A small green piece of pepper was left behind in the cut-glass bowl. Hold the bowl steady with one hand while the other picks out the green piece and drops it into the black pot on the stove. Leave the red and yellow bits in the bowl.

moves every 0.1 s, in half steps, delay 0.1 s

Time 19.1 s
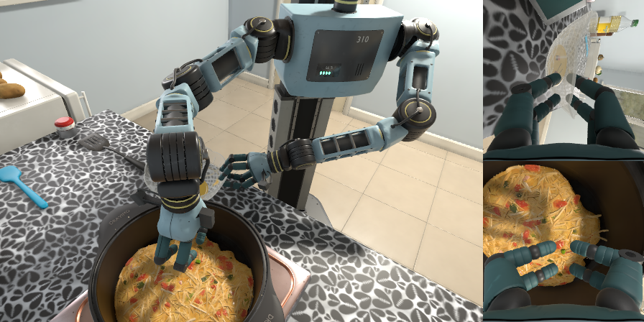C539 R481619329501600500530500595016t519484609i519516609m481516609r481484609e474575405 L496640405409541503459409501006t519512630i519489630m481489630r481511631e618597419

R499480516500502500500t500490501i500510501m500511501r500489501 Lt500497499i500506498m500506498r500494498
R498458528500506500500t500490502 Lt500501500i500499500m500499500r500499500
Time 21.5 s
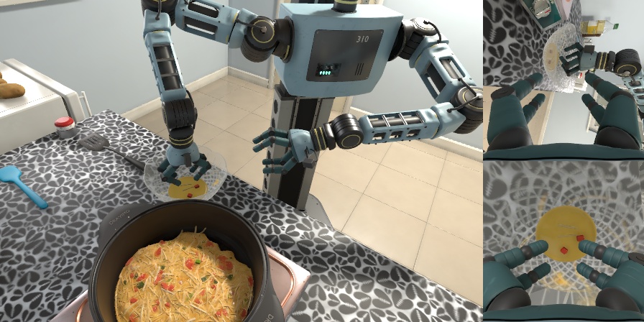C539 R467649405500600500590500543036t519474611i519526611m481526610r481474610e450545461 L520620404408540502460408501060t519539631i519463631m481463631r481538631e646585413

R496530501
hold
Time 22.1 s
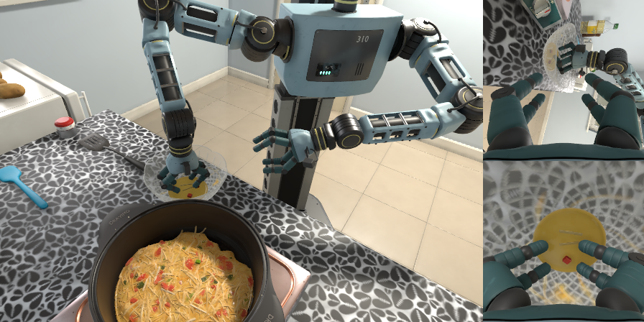C539 R465653405500600500590500543036t519474611i519526611m481526610r481474610e449547459 L521620404408540502460408501060t519539631i519463631m481463631r481538631e646585413

R467498484
R466498483
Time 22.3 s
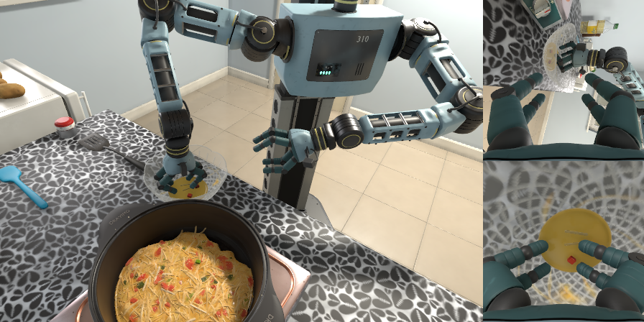C539 R462653403500600500590500543036t519474611i519526611m481526610r481474610e449547459 L521620404408540502460408501060t519539631i519463631m481463631r481538631e646585413

R459498480
R447496476
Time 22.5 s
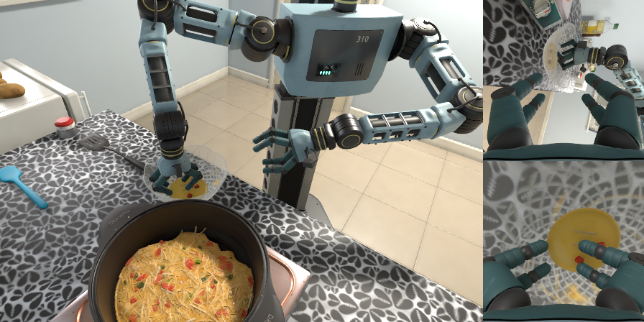C539 R459653402500600500590500543036t519474611i519526611m481526610r481474610e449547458 L521620404408540502460408501060t519539631i519463631m481463631r481538631e646585413

R435498470
R428498467
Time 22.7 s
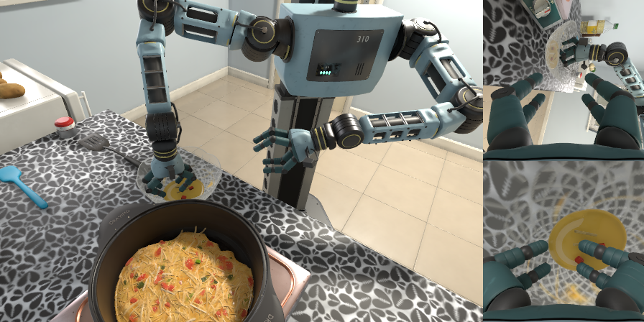C539 R454653399500600500590500543036t519474611i519526611m481526610r481474610e449548458 L521620404408540502460408501060t519539631i519463631m481463631r481538631e646585413

R424498465
R424498465
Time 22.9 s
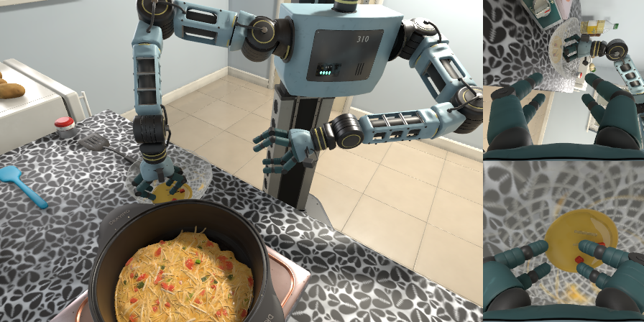C539 R447653396500600500590500543036t519474611i519526611m481526610r481474610e449550456 L521620404408540502460408501060t519539631i519463631m481463631r481538631e646585413

R423498464
R421498465r500499501
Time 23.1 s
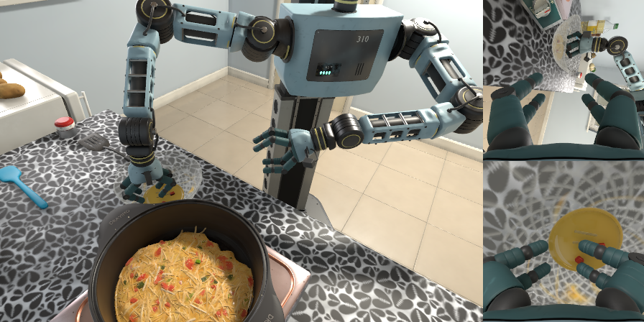C539 R440653393500600500590500543036t519474611i519526611m481526610r481474610e448552454 L521620404408540502460408501060t519539631i519463631m481463631r481538631e646585412

R421498465
R424500465
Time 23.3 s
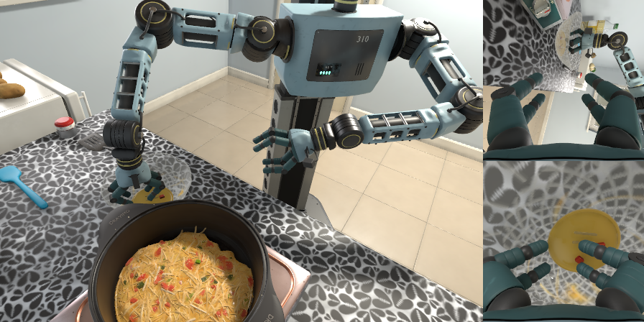C539 R433653389500600500590500543036t519474611i519526611m481526610r481473611e448555452 L521620404408540502460408501060t519539631i519463631m481463631r481538631e646585412

R435500470
R449500477501500502500t500499500
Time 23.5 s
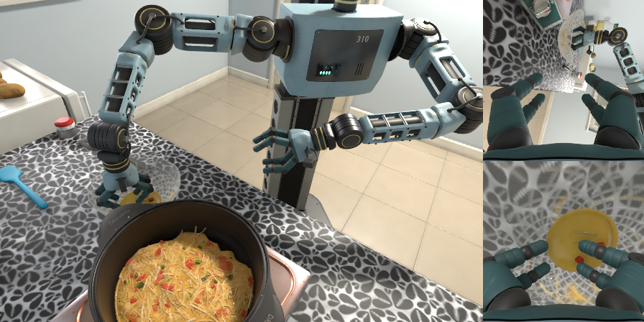C539 R427653386500600500590500543036t519474611i519526611m481526610r481473611e448558449 L521620404408540502460408501060t519539631i519463631m481463631r481538631e646585413

R469498487
R487498495
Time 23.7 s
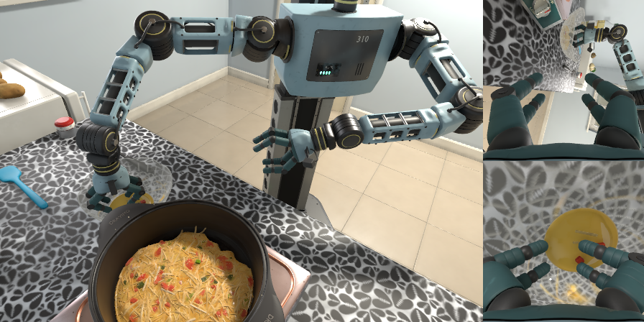C539 R423653385500600500590500543037t519473611i519526611m481526610r481473611e448560447 L521620404408540502460408501060t519539631i519463631m481463631r481538631e646585413

Rr500500499
hold
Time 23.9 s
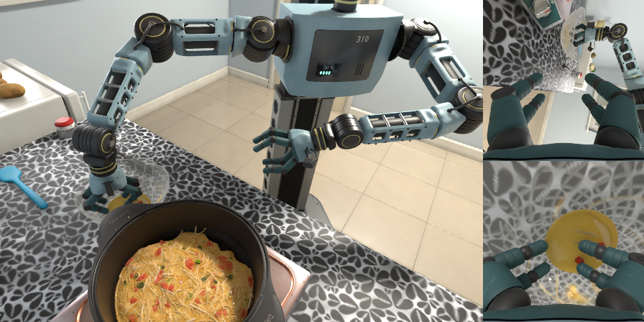C539 R423653384499600501590500543037t519473611i519526611m481526610r481473611e448560447 L521620404408540502460408501060t519539631i519463631m481463631r481538631e646585413

Rt500500499
R501496502t500496503i500504504m500504504r500496504
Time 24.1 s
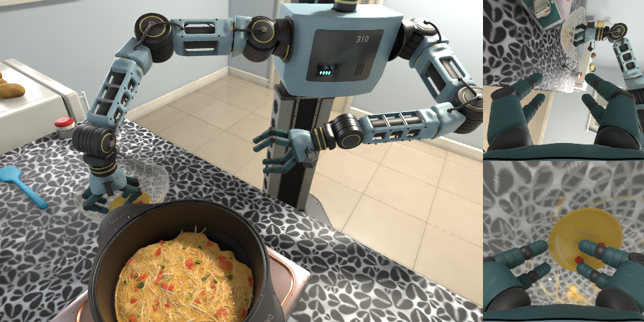C539 R423653384499600500590500543036t519474611i519526611m481526610r481474611e448560447 L521620404408540502460408501060t519539631i519463631m481463631r481538631e646585413

R505478504t500495504r500495504
R512454506499498498500r500495504
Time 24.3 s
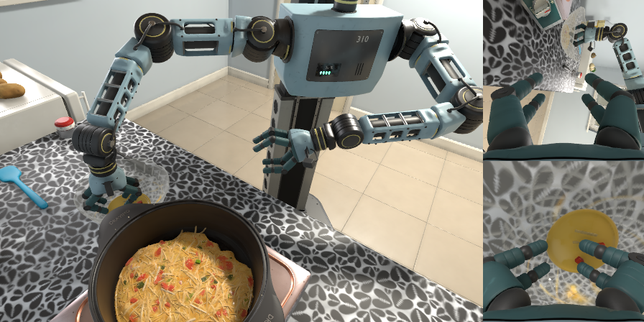C539 R423652384499600501590500543042t519471613i519529613m481529613r481471613e448560447 L520620404408540502460408501060t519539631i519463631m481463631r481538631e646585413

R516430508t500499501r500498501e497474534
R520414511
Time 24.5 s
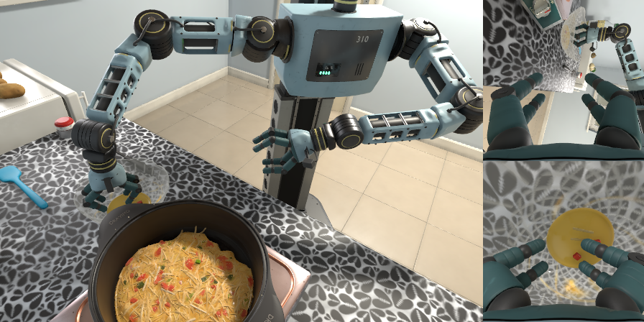C539 R424647385500600500590500543044t519469614i519530614m481530614r481469615e448557450 L520620404408540503460408501060t519539631i519463631m481463631r481538631e646585413

R520398511r500501500
R521388512
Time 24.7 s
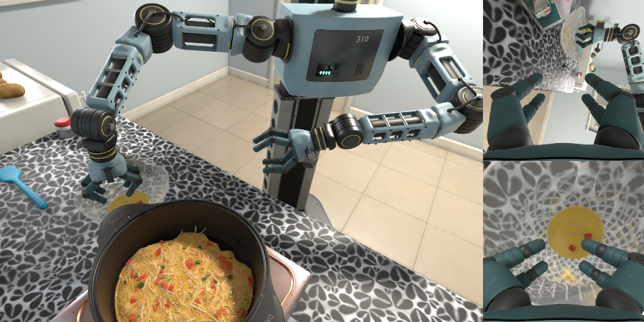C539 R426638386500600500590500544044t519470614i519530614m481530614r481469615e448554454 L521620404408540503460408501060t519539631i519463631m481463631r481538631e646585413

R520384511
R520392511
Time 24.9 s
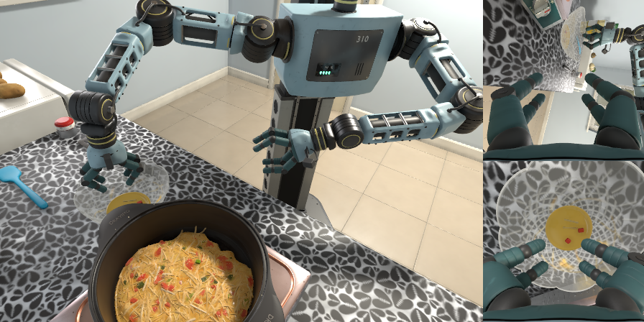C539 R427628386500600500590500544044t519470614i519530614m481530614r481470615e448551457 L520620404408540503460408501060t519539631i519463631m481463631r481538631e646585413

R516412508
R512436506
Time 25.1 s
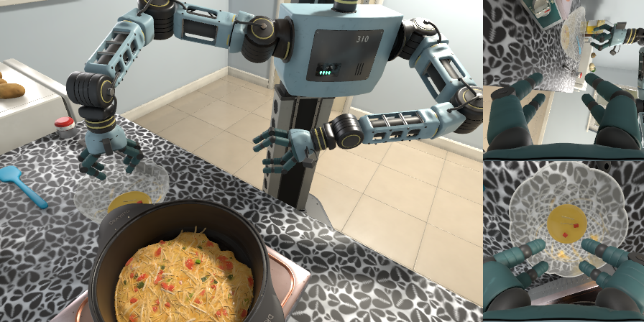C539 R429620387500600500590501544044t519470614i519530614m481530614r481470615e449549460 L521620404408540503460408501060t519539631i519463631m481463631r481538631e646585413

R508464504
hold
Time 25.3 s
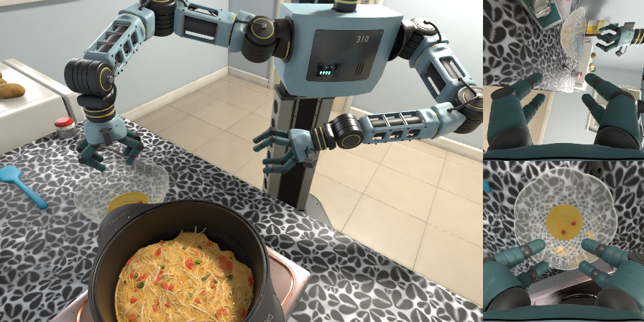C539 R430616387500600500590500544044t519470614i519530614m481530614r481470615e449548461 L521620404408540503460408501060t519539631i519463631m481463631r481538631e646585413

R502494503
hold
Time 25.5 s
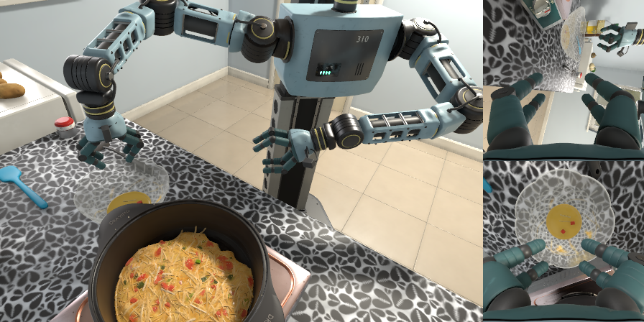C539 R430615387500600500590500544044t519470614i519530614m481530614r481470615e449548461 L520620404408540502460408501060t519539631i519463631m481463631r481538631e646585413

hold
hold
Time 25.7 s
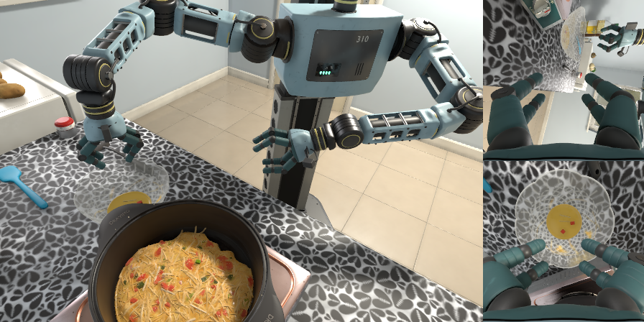C539 R430615388500600500590500544044t519470614i519530614m481530614r481470615e449548461 L520620404408540502460408501060t519539631i519463631m481463631r481538631e646585413

hold
hold
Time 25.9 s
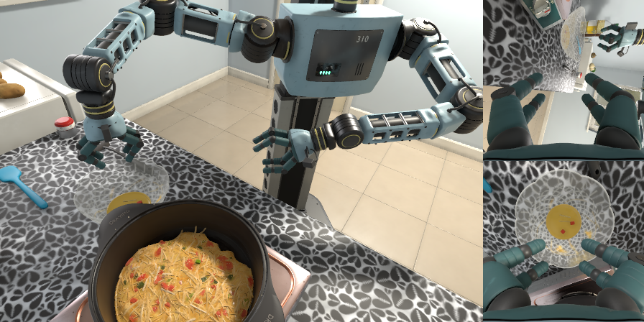C539 R430615388500600500590500544044t519470614i519530614m481530614r481470615e449548461 L521620404408540502460408501060t519539631i519463631m481463631r481538631e646585413

hold
hold
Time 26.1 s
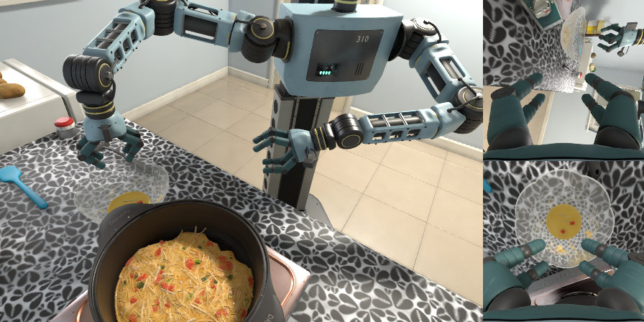C539 R430615388500600500590500544044t519470614i519530614m481530614r481470615e449548461 L521620404408540502460408501060t519539631i519463631m481463631r481538631e646585413

hold
hold
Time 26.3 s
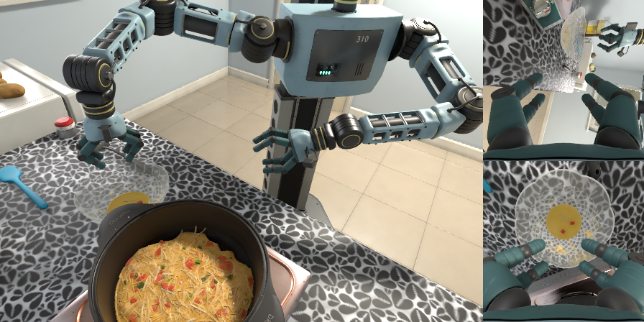C539 R430615388500600500590500544044t519470614i519530614m481530614r481470615e449548461 L521620404408540502460408501060t519539631i519463631m481463631r481538631e646585413

hold
hold
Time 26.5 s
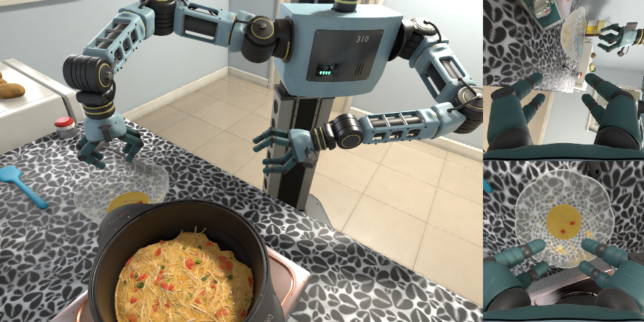C539 R430615388500600500590500544044t519470614i519530614m481530614r481470615e449548461 L521620404408540502460408501060t519539631i519463631m481463631r481538631e646585413

hold
hold
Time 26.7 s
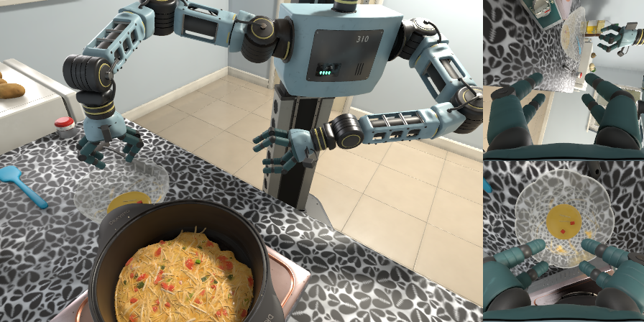C539 R430615388500600500590500544044t519470614i519530614m481530614r481470615e449548461 L521620404408540502460408501060t519539631i519463631m481463631r481538631e646585413

hold
hold
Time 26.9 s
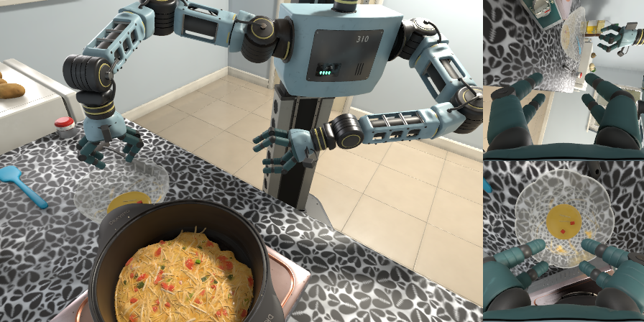C539 R430615388500600500590500544044t519470614i519530614m481530614r481470615e449548461 L521620404408540502460408501060t519539631i519463631m481463631r481538631e646585413

done
